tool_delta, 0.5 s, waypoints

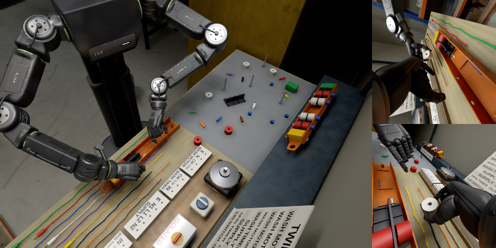R -174 816 406, 18 94 28, 98 -19 0, 20, tips 13 16 105, 14 58 105, 5 38 53, -9 36 47, -18 35 43. L -96 802 552, 39 85 -36, 57 8 82, 33, tips 12 -8 104, 13 -71 105, 5 -37 62, -9 -34 55, -18 -33 50. Base. Camera 1748, 1 79 61, 100 -1 0

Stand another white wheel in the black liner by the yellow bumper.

R555483489506449446485t501520496i502481494m500500500r500500500l500500500 L504724488488484494501t500499500i500500500m500500500r500500499l500500500 B500500500
